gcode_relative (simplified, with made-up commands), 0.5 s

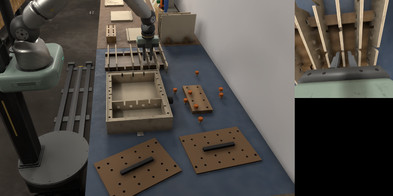R 582 128 792, 0 -1 -100, 100 -2 0, 24. Base. Camera 397 -1096 1458, 12 79 -60, 99 -14 1

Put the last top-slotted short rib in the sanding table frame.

G91 G1 X-0.4 Y0.2 Z-2.8 A0.0 B0.0 C0.0 S0.2
